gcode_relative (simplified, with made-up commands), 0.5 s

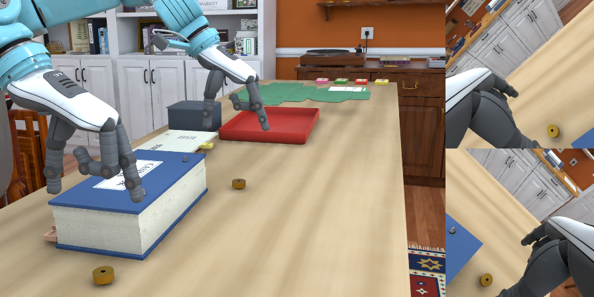R 563 -187 121, -1 2 -100, 100 1 -1, 63, tips 15 -5 124, 15 102 125, 6 43 75. L 630 161 123, 0 -2 -100, -100 -2 0, 62, tips 15 5 124, 15 -102 125, 6 -43 75. Base. Camera 865 -625 309, -30 91 -27, 95 31 -2

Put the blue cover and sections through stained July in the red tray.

T1 G91 G1 X-36.7 Y19.8 Z-2.7 A17.5 B0.2 C0.0 S32.5
T1 M100 (thumb) -0.3 18.5 -1.4
T1 M100 (index) 0.1 -18.9 -0.3
T1 M100 (middle) 0.2 -0.1 -2.4
T2 G91 G1 X-80.7 Y-4.3 Z-4.0 A-17.2 B-0.4 C0.0 S40.5
T2 M100 (thumb) 0.4 -7.9 -0.3
T2 M100 (index) 0.4 10.0 -0.5
